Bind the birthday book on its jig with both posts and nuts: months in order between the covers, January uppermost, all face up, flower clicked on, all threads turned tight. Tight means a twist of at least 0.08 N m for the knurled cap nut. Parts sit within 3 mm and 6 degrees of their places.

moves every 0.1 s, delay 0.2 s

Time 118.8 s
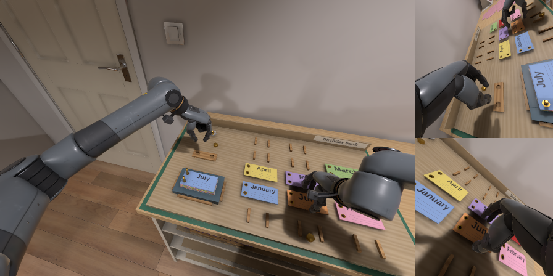C543 R582626321500600500526500597064t517506624i527587625m506587625r487540567e625531239 L494609371500600500403500475007t517471623i525437625m506456575r487460567e412577302

R500507501
R500514502
R500516501
R500514500
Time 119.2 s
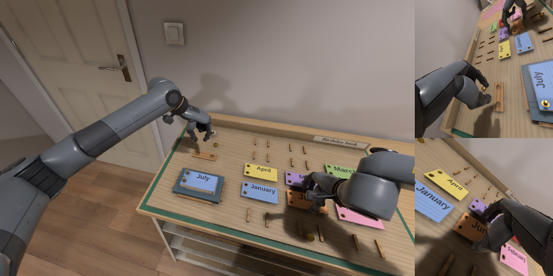C543 R582627321500600500526500597064t517506624i527587625m506587625r487540567e625531240 L494608371500600500403500475007t517471623i525437625m506456575r487460567e412577302

R500508500
hold
hold
Rt500503500i500497500m500497500
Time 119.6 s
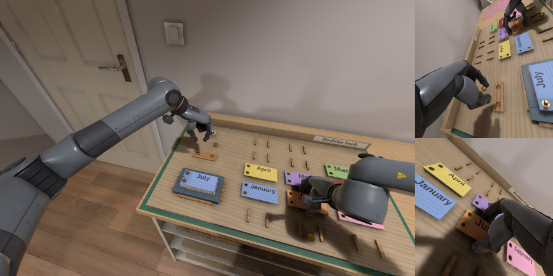C543 R582633322500600500526500597064t517506624i527587625m506587625r487540567e625531245 L494609371500600500403500475007t517471623i525437625m506456575r487460567e412577302

Rt500508500i499492500m500492500
Rt500502500i500496500m500495500
Rt500505500i500498500m500498500r500500499
Rt501509500i500498500m500498500r500500497
Rt501512499i500496500m500497499
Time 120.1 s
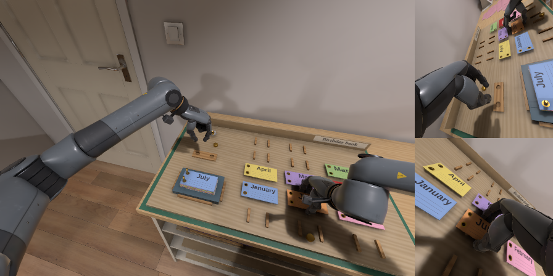C543 R582633322500600500526500597056t517510624i527582625m506582625r487540567e625531245 L494609371500600500403500475007t517471623i525437625m506456575r487460567e412577302

Rt501510499m500496499r500500497
Rt500510499i500493500m500494499r500500497
R500499500r500500497
R500492500r500500497
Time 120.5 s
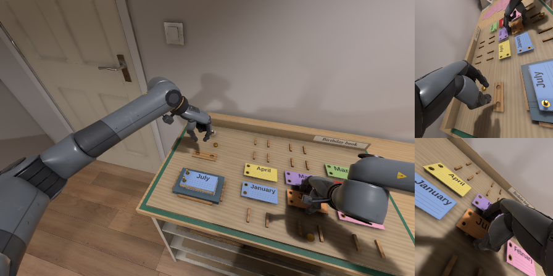C543 R582633322500600500526500597054t517512624i527583625m506583624r487540564e625531245 L494609371500600500403500475007t517471623i525437625m506456575r487460567e412577302

R499484500r500500497
R498475499
R494469500r500501497
R480475503
